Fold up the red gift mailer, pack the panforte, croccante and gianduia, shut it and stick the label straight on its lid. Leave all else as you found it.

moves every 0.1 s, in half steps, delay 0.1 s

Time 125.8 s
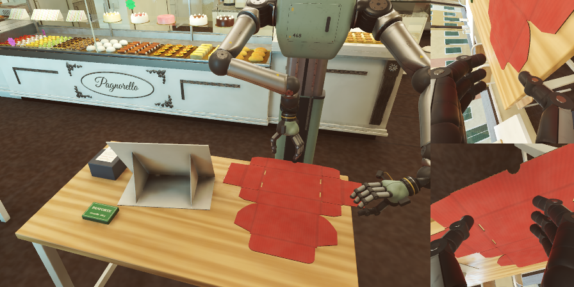C534 R569694524497597477586491450083t500449645i523550647m500550647r477550647e500601549 L612689435410541487541591506046t500533645i523469647m500469647r477469647e683610512

hold
hold
hold
hold
hold
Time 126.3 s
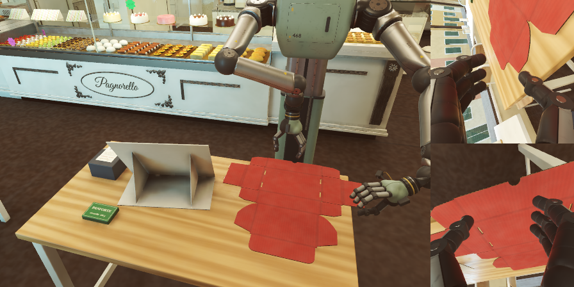C534 R571694526495598478587494452083t500449645i523550647m500550647r477550647e506599544 L612689435410541487541591506046t500533645i523469647m500469647r477469647e684610512

hold
hold
hold
R501528504498502499500e506504500 L478526512
R504554505e511518503 L461550517498502501500
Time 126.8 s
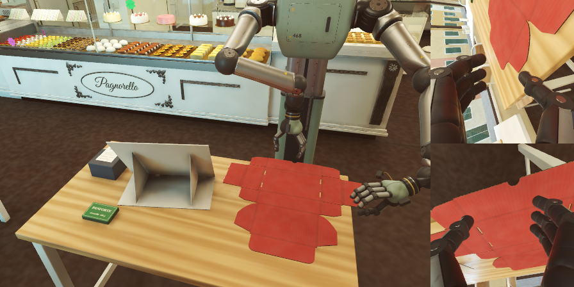C534 R571694526495598478587494452083t500449645i523550647m500550647r477550647e506599544 L612690435410541487541591506046t500533645i523469647m500469647r477469647e684610512

R504554505494500502500 L468538513
R502542506488500503500 L489510505
R502534508481500505500
R503530510477500506500
R500518508485500504500
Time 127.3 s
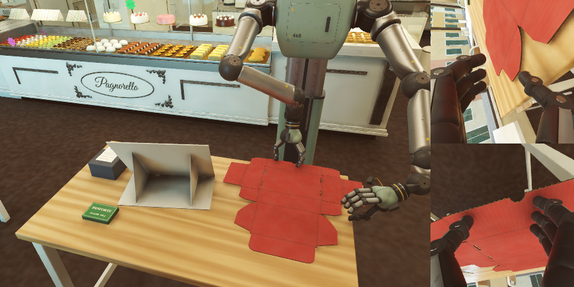C534 R572707527492594468587491452084t500448645i523550647m500550647r477550647e510606546 L607697437409541488540591505046t500533645i523469647m500469647r477469647e675615512

hold
hold
hold
Rt500500501
hold
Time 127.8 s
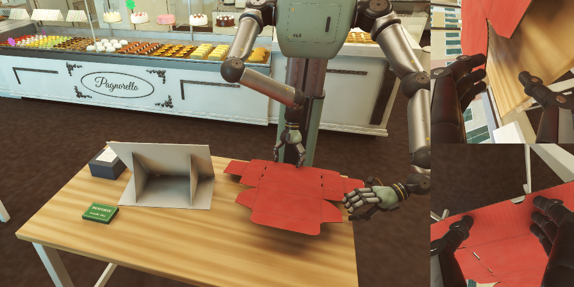C534 R572709527491593464587490452083t500448645i523550647m500550647r477550647e512608546 L607697437409541488540591505046t500533645i523469647m500469647r477469647e675615512

L484490509
L453480517
L434478524
L426488527
L426496525
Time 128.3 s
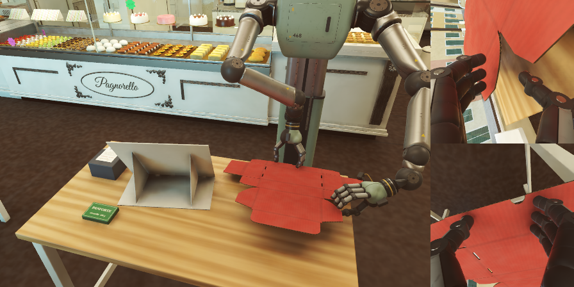C534 R572709527490593464587491452083t500449645i523550647m500550647r477550647e512609546 L596694440409541487540591505046t500533645i523469647m500469647r477469647e678614513

L424498525
R498488499505500496500 L441504520
R497466497517500493500t500499500 L472518512
R496456485 L495520505
R496466470490500503500 L501508504
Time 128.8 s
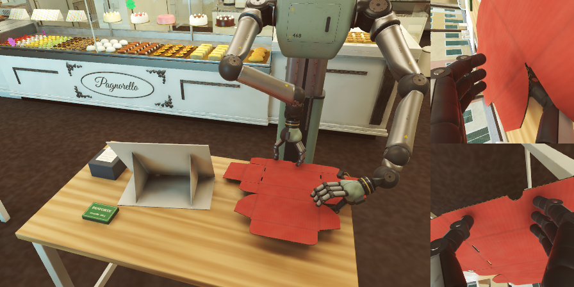C534 R572704526493595471587492451083t500448645i523550647m500550647r477550647e510606546 L583697444410541488540591505046t500533645i523469647m500469647r477469647e673617513

R498482463469500509500e522492488
R497492459458500514500
R494496456452500515500
R495498458452500515500 L499498502t500499500
R497500457452500513500
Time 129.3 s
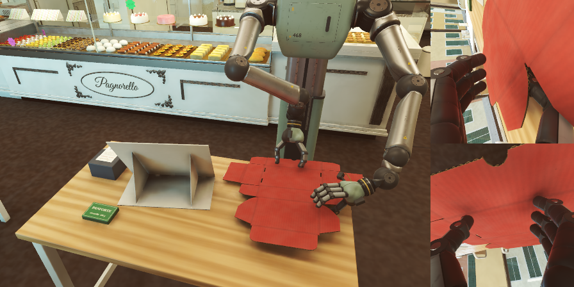C534 R571701514484580442588485455084t500448645i523550647m500550647r477550647e515606543 L583697444409541487540591505046t500533645i523469647m500469647r477469647e672618513

R497504457454500513500
R496514470464500512500
R498528486479500508500
R499528498
R498516501498500499500t500501500
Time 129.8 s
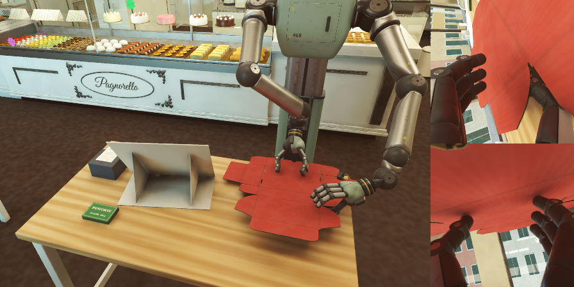C534 R570704505477557421590482460085t500447645i523550647m500550647r477550647e527612544 L583697444409541487540591505046t500533645i523469647m500469647r477469647e671618513

hold
Lt500498500
hold
Rt500501500 L500494506492506500500t500497500
L502488514475516501500
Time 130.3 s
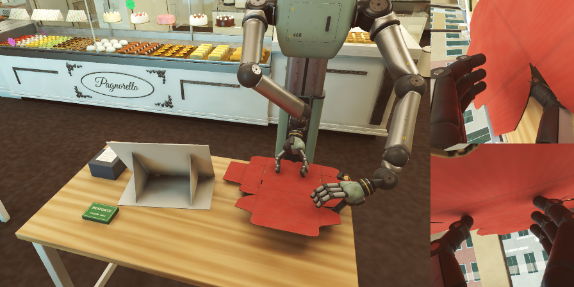C534 R570705505476556421590483460084t500448645i523550647m500550647r477550647e528613544 L583697445409540488540592504047t500534645i523469647m500469647r477469647e671618513

L505484519465524499500t500496500
Rt500501501 L506482523460526499500
R499510502 L507482525460528499500
L509484525462528498500t500495499
Ri500499500 L507484527463528500500
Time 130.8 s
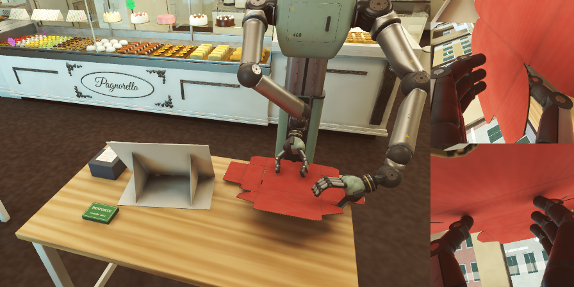C534 R570705505476556421590483460084t500448645i523551647m500550647r477550647e528613544 L584693450407537496536586463047t500534646i523469647m500469647r477469647e675615512

Rt500502501 L510484530463528500500
L512484534463530500500
L512484536463530502500t500495499e510470485
Re519480485 L512486536463530502500e508472485
Rt500501501i500498500 L510490535463530502500
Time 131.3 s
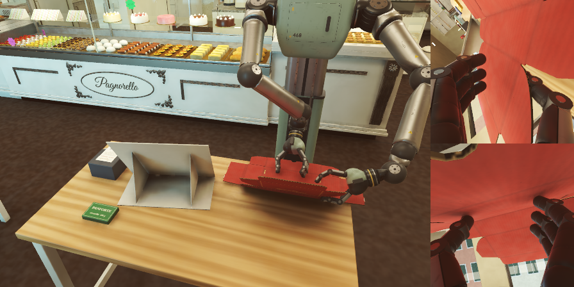C534 R570705505476556421590483460083t500449645i523550647m500550647r477550647e528614544 L588690458408537509520566428046t500533645i523469647m500469647r477469647e679608510

Ri500499500 L509494533464530504500
L512500534462528506500
Ri500501500 L511502532463528508500
L511506532463528510500
L510508530463528510500t500496499
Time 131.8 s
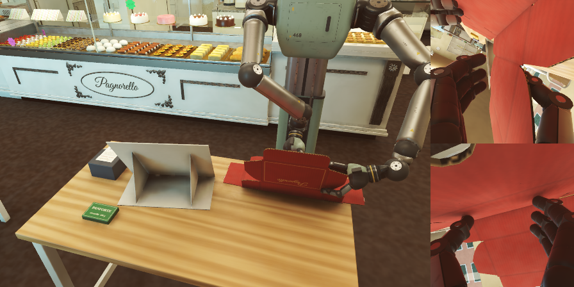C534 R570705505476557421590483460083t500449645i523550647m500550647r477550647e529613544 L591689467410538521494536407046t500533645i523469647m500469647r477469647e681604508

L513512534463530510500
L515514533465530510500
L518518536467532507500
L519522538467532507500
L518526536466532505500
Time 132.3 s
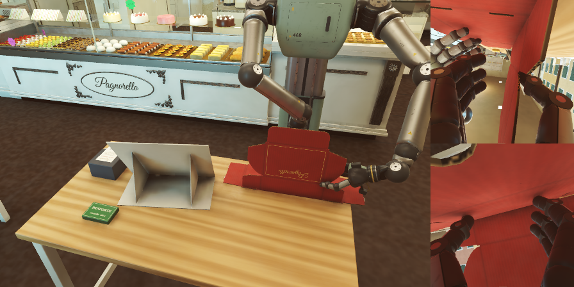C534 R570705505476556421590483460083t500449645i523550647m500550647r477550647e529613544 L595692475414539534464501407045t500532645i523469647m500469647r477469647e679603507

Rt500499500 L519530538467528501500
L519532545470522498500
L515528539480514495500e507482494
L505514519491506496500e506492498
L494492493506494498500t500497499e505504503
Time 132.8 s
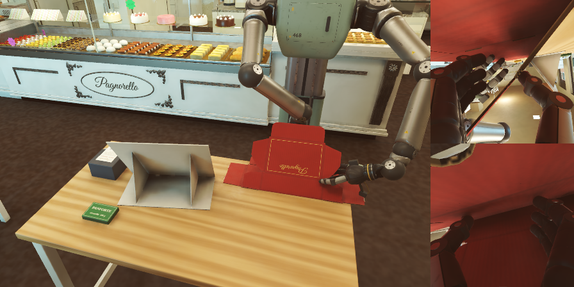C534 R570705505476556421590483460083t500449645i523550647m500550647r477550647e529613544 L600700485422548539446478419045t500532645i523469647m500469647r477469647e678600505

L483472467524480497500e507516509
L478464456536472496500t500498500e507520511
L479470460538470494500
L481480468539470489500
L483484469538470487500t500500501
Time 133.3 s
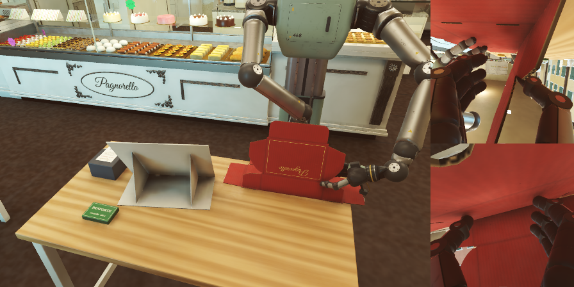C534 R570705505476556421590483460083t500448645i523550647m500550647r477550647e529613544 L596694476416542534464503407044t500531644i523469647m500469647r477469647e680602507

L485490469537470485500
L487496468537474484500t500501500
L491502467539476483500
L497506468538476481500
L515518473534476474500t500501500
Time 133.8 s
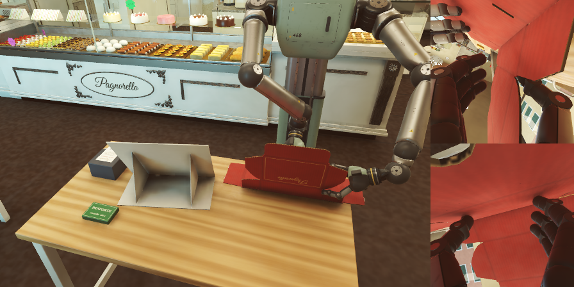C534 R570705505476556421590482460083t500448645i523550647m500550647r477550647e529613544 L593693467414543527492541409045t500532645i523469647m500469647r477469647e678605507

L542534478528476465500
L552528507521482469500
L541500551510490483500
L511480578504496491500
Rt500500501 L471472583
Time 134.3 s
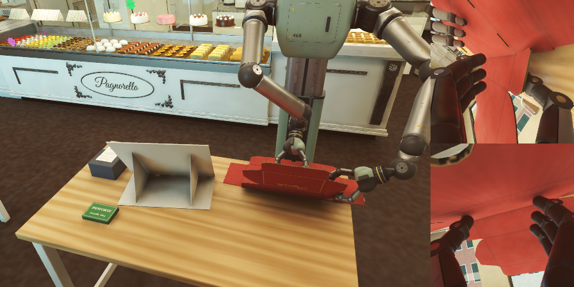C534 R570705505476557421590483460083t500448645i523550647m500550647r477550647e529614544 L603698470421557523518557420047t500534645i523469647m500469647r477469647e684601507

L432480562
Rt500500501 L409496529t500498500
L421506507t500497500
L463504500
L492500500
